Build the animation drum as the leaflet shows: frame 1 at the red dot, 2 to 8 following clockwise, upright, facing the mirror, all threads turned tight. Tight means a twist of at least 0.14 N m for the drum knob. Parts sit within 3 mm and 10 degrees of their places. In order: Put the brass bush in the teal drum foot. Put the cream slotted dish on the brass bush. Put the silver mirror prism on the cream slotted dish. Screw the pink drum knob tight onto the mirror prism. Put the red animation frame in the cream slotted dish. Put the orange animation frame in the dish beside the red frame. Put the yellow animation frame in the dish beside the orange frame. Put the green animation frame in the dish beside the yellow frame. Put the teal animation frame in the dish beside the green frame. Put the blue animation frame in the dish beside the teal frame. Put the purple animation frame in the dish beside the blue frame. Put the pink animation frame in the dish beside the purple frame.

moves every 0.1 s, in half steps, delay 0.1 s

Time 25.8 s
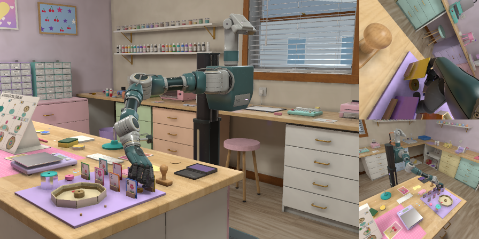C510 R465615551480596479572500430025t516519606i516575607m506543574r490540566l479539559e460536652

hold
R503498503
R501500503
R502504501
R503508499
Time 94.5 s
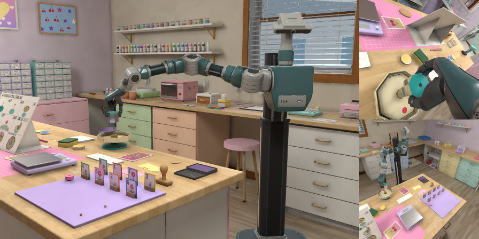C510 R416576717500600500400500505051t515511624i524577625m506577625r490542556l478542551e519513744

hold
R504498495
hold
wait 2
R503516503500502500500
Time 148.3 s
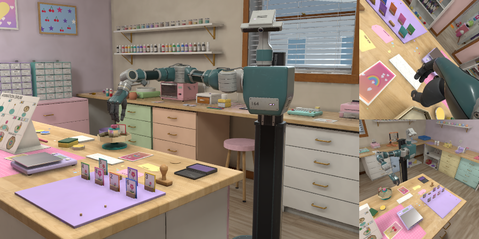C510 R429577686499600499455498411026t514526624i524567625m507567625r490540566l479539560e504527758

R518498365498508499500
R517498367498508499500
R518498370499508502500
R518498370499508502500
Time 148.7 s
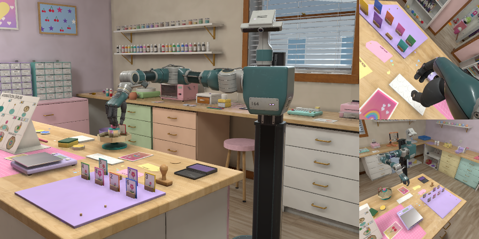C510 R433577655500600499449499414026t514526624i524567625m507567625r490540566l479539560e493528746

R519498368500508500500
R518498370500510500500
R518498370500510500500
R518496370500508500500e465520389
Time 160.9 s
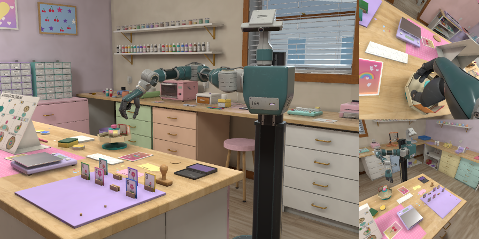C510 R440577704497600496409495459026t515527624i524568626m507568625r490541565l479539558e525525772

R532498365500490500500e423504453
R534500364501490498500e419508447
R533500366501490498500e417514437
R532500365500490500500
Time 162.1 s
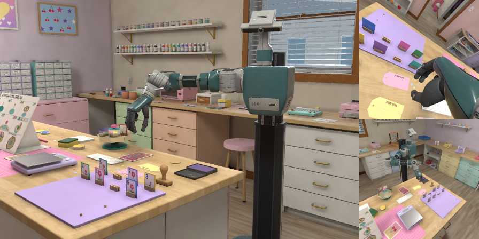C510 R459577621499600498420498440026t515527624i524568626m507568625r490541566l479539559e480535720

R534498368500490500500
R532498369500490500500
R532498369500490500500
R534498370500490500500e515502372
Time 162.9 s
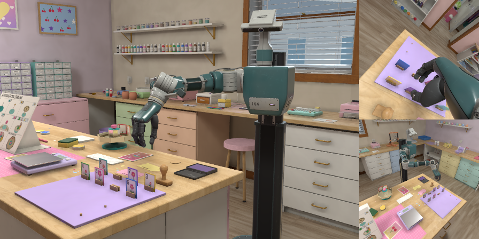C510 R473579562501600500430501429026t515527624i524568626m507568625r490541566l479539559e481538667

R512590455
R503592488
R500568500
R501536503
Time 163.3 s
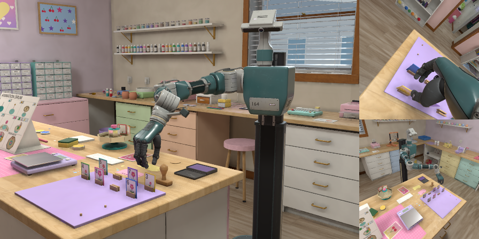C510 R475593553501600501431501427026t515527624i524568626m507568625r490541566l479539559e487543655

hold
hold
hold
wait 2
R503498503
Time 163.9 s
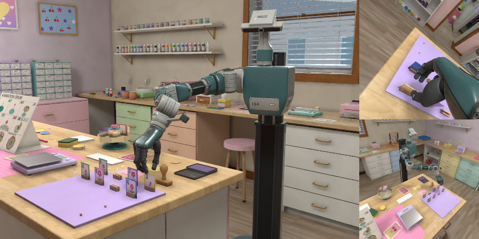C510 R475598553501600500431500428026t515527624i524568626m507568625r490541566l479539559e487546656

R505498504
hold
hold
hold
R505508503500496500500t500504500i500493499m500496500
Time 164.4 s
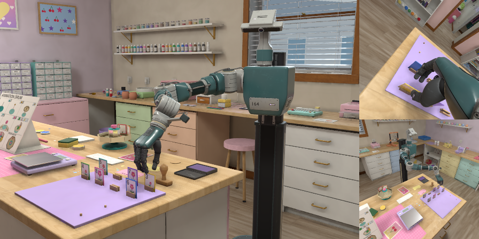C510 R475598554501600500431500428026t515527624i524568626m507568625r490541566l479539559e487546656

R507518503
R506526505499496502500m500496500
R504526502t500503500i500496500m500495500
R502522501t500503500i500496500
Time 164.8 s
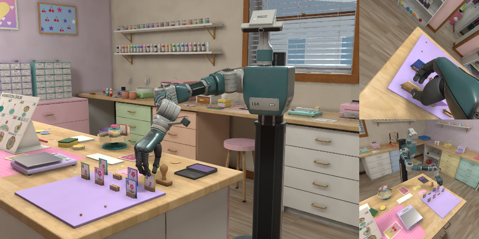C510 R476602554500600500433500426017t515530624i524561625m507563625r490541566l479539559e487547657

R502514501m500495500
Rt500503500i500496500m500495500
Rt500503500i500496500m500495500
Rt500503500i500496500m500495500
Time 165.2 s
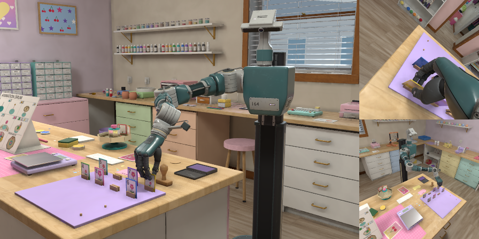C510 R476605554500600500433500426009t515533624i524557625m507557625r490541566l479539559e487549657

Rt500503500i499495500m500495500
R503496499t499503500i499496500m500495500
R503490499t499504500i499500500
R504468502i500501500m499500500
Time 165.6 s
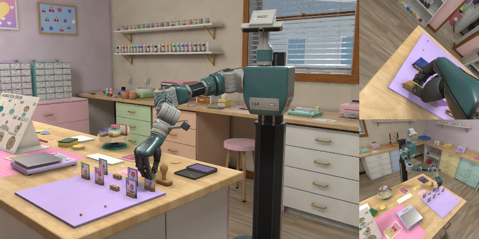C510 R476604554500600499433500426002t515537624i524553626m507553626r490541566l479539559e487549657

R504442502t500501500i500498500m499498499
R504410502t501506498i499495499m499495498r500500498l500500499e494460499
R502390505502502501500t502511496i498492497m499492496r500500497l500500497e494448499
R496384527502506501500t502514495i498492497m499492496e487448514
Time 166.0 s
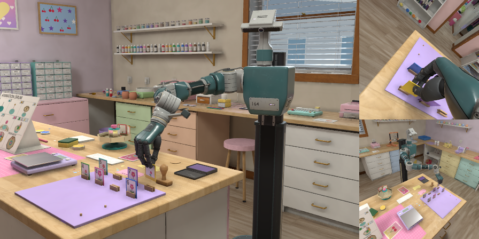C510 R476594554500600499433500426000t515537624i524552626m506552626r490541566l479539559e486545657

R488396554502512501500t502514495r500500497e480458539
R478434591502520501500r500500497l501501498e471476568
R472472617504526502500m500493497l501501498e468490589
R468496631504530500500r500500497l501501498e471500597
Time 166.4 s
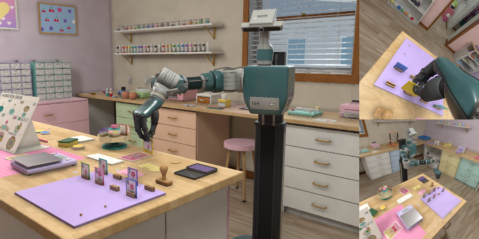C510 R472573568499600500426499433000t515538624i523551626m505550625r490541562l479540556e482536665

R466500630504530502500l500500498e477498597
R469500629505530503500t501514495r499500497l500500498e483494598
R469500629505530503500
R468500631506530501500r500501497l500501498
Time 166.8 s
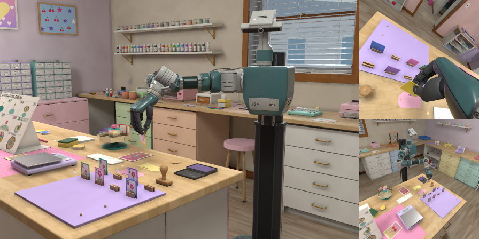C510 R465573594498600503413499451000t515538624i523551626m506550626r490541559l479540553e477535686

R467502633504530500500
R467502633504530502500
R468500631505532503500r499501499l500501499
R469500629505530503500
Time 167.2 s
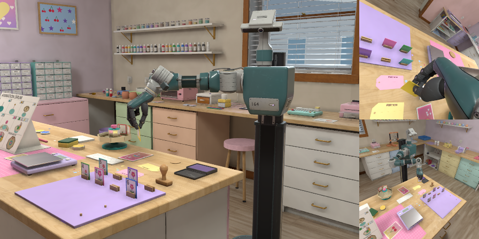C510 R458573622498600505405499470000t515538624i523551626m506550626r490542557l479541551e477534707

R469500629505530503500
R468500631504530502500
R467498628504530502500
R467500628504530502500
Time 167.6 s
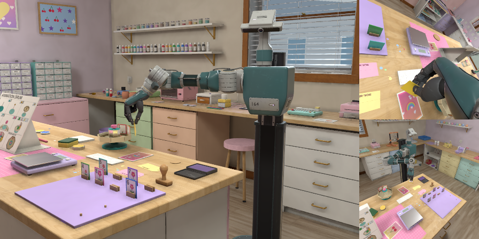C510 R451573648498600508400498492000t515538624i523551626m506550626r490542556l478542551e482533727

R469500629505530503500
R469498629505530503500
R469498629504530502500e551492570
R467498628504530502500e552496564
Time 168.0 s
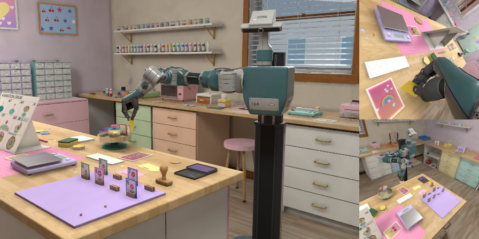C510 R443573675498599512401497513000t515538624i523551626m506550626r490542556l478542551e492530745

R467498628503530503500e553494557
R470500623504526502500e550492549
R473502611504522502500e543494540
R480510581504518502500e529500527
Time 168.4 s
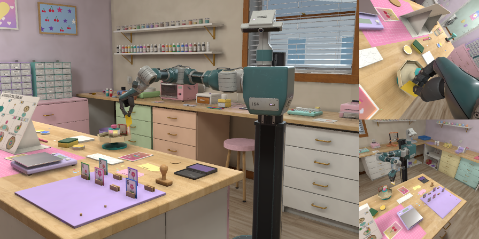C510 R436573701500599514405496532000t515538624i523551626m506550626r490542556l478542551e503529757

R488516550503514503500e516500514
R496514522e506500505
R499504506e502496501
hold
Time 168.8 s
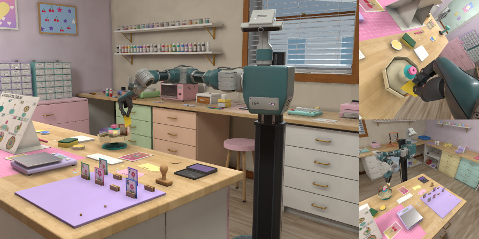C510 R434576711500599515408494540000t515538624i523551626m506550626r490542556l478542551e507529761

hold
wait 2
R502500496500502500500
hold
hold
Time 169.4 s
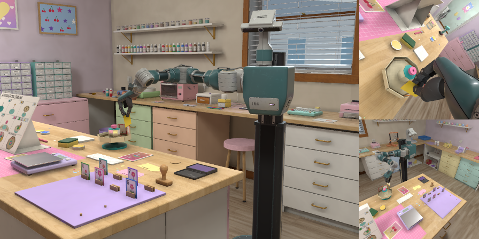C510 R434576711500599515409494540000t515538624i523551626m506550626r490542556l478542551e507528761

hold
R502518496498496504500
R502536496495494506500
R501544498494494508500
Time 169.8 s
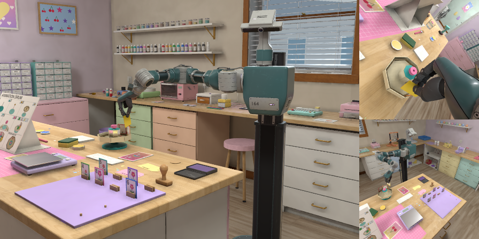C510 R433576711500599515409494540000t515538624i523551626m506550626r490542556l478542551e507528761

R501542498494494508500
R501534498
R501524498
R503518497
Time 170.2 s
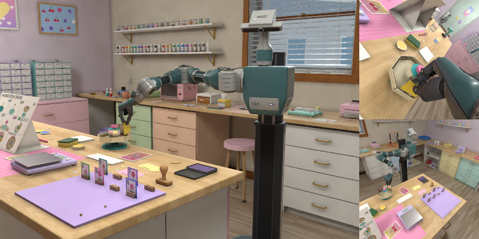C510 R433586710494599511407490536000t515538624i523551626m506550626r490542556l478542551e509528763

R504516495
R503514497
R503514499
R501508498500502500500
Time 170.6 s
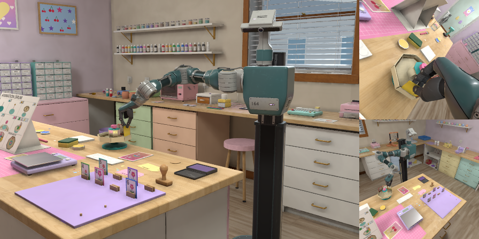C510 R433590710494599511407490536000t515538624i523551626m506550626r490542556l478542551e509528762

R500502496500504500500
R499500493500506500500
hold
R501500498495502502500
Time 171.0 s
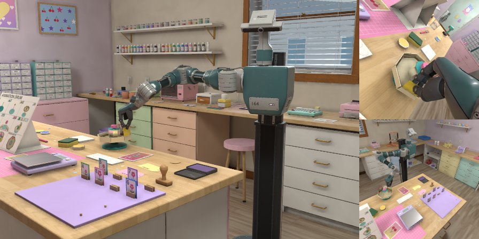C510 R433591709494599511408490538000t515538624i523551625m506550626r490542556l478542551e507528761

R503502503491502505500
R506504507489500506500
R507504508488500508500e526508521
R507504508488500508500
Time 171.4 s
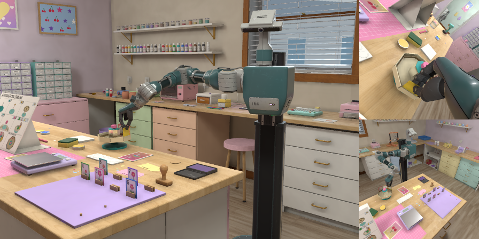C510 R433592709492599506409490540000t515538624i523551626m506550626r490542556l478542551e509528763

R507506510489496506500
R509504515492480503500
R512500526497460501500
R514500533500450500500
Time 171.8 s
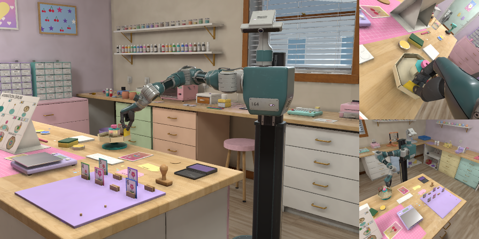C510 R434593711488599498407490536000t515538624i523551626m506550625r490542556l478542551e515529767

R511500534500448500500
R507500532500448500500t500514495i498492497m500494497r500501500e544472518
R504498530500452500500e531468510
R502498521500468500500e514476502
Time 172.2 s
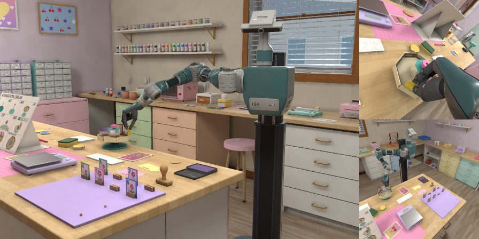C510 R436593718490599493401490501000t515538624i523551626m506550625r490542556l478542551e527524773

hold
hold
hold
hold
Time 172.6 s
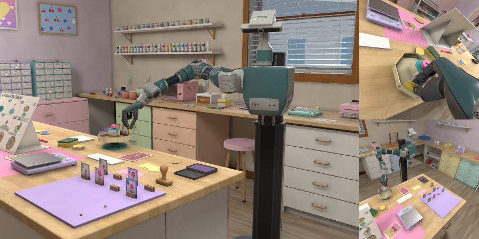C510 R436593721491599492401490487000t515538624i523551626m507550625r490543556l478542551e530521774

hold
R501498498t500507498i499496499m499497499
Rt500499500i500499500m500499500
Ri500501500m500501500
Rt500499500i500502500m500502500
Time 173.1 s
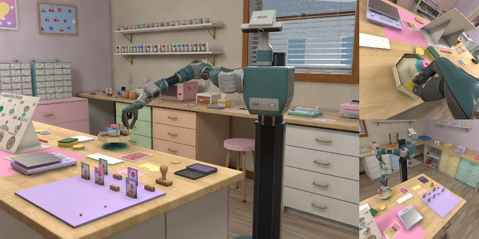C510 R436593721491599492401490487000t515537624i523551626m507551626r490543556l478542551e530521774

R502498496t500499500i500506501m500503500
Rt500498500i500503500m500503500
Rt500492499i501514499m500511499r500499502l500498503
R501494498t500488499i502521497m500514499r500498506l500499503
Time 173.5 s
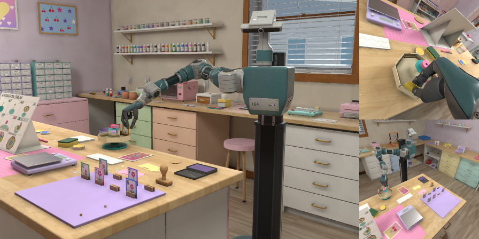C510 R436593721491599492401490487003t514535625i523551626m507553626r490543556l478542551e529521773

R501476498t501491500i501518497r500499505l501498506
R502456496t501497500i500508499r500499503l500500504
R500434480502498501500i500500502r500500502l500500503
R494422455502494501500r500500502l500500502
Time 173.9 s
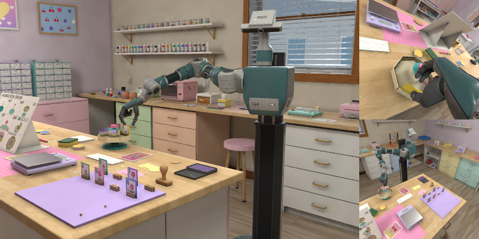C510 R436587720491599492401490487028t515525624i524570624m507567625r490541562l478540556e530518773

R487444415503488499500i500498501r500500502
R480476381503482497500r500500502e423510467
R476496361503480497500r500500502l501500501e405524454
R475498358503480499500r500500502
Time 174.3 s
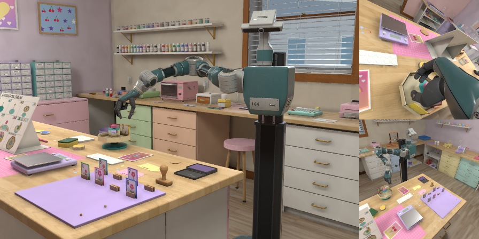C510 R433577702493599493403491477027t515526624i524567626m507567625r490541564l478540558e522516769

R479498360503480499500l500499501
R481498361503480499500r500499501l500499501
R478498362503482499500
R477498364503482499500
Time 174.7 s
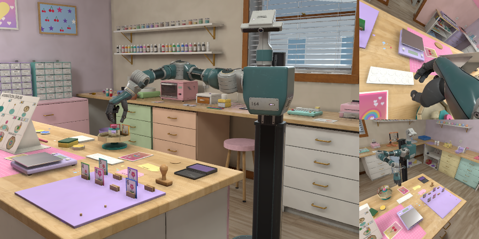C510 R428577673495600494407493463026t515526624i524567626m507567625r490540566l478539559e502521756

R477498364503480499500
R480498363503480499500
R480498363503480499500
R479498365502480501500e448542379
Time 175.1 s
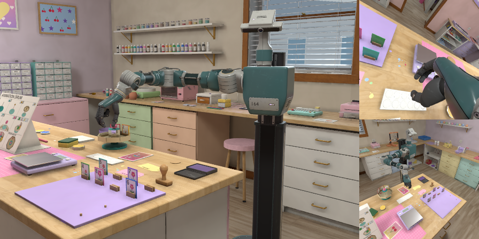C510 R423577648497600496412496452026t515526624i524567626m507567625r490540566l478539560e486531736

R479498365502480501500e459532373
R479496365502482501500e470526365
R479498365503482499500e480518357
R480500367503480499500
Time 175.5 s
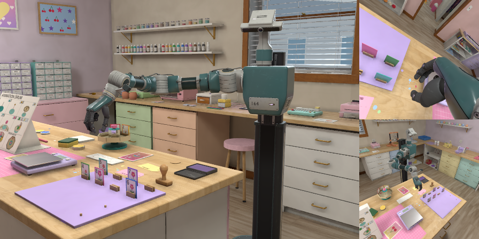C510 R418577616499600498421498439026t515526624i524567626m507567625r490540566l478539560e477538709

R480508376502480501500
R480518385502482501500
R485548414502488501500
R493582448499494502500
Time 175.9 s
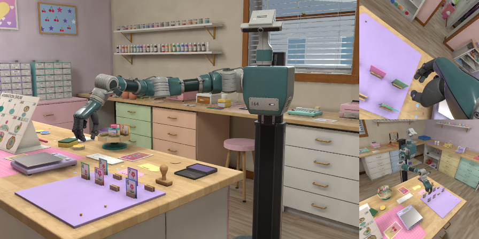C510 R414579593501600500429501429026t515526624i524567626m507567625r490540566l478539560e478540678

R497594483
R497576501
R500544504
hold
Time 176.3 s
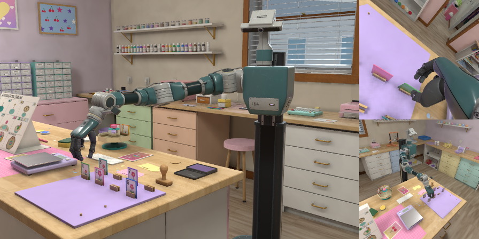C510 R413597586501600500431500427026t515526624i524567626m507567625r490540566l478539560e482546668

R504502502
hold
Ri500498500
R503502503t500504501i500494500m500496501
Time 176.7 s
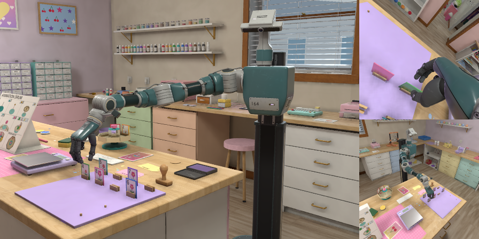C510 R413598585500600500431500427026t515526624i524567626m507567625r490540566l478539560e482547668

R501512503
R502520501i500494500m500495500
R504522502t500505500i500494500m500494500
R505518503t499506500i500494500m500494500
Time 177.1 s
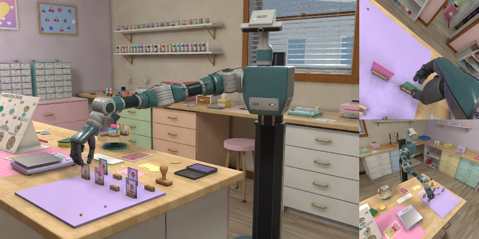C510 R412602585500600500431500427017t516530625i524561626m507563626r490540566l478539560e483548667

R505512503t499506500i500494500m500494500
R504506502t500506500i500494500m500494500
Rt500506500i500494500m500494500
Rt500506499m500494499
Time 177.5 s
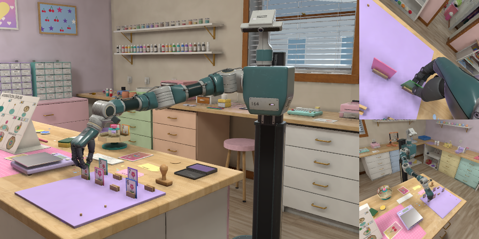C510 R412604586500600500431500427003t515537625i524554626m507555626r490540566l478539560e483550666

Rt500503499m500498499
R506496501t501508497i499495498m499497498r500500499l501500499
R506492501t501513495i498493497m499495497r500500497l501500497
R505474503t502516494i498493497m499494497
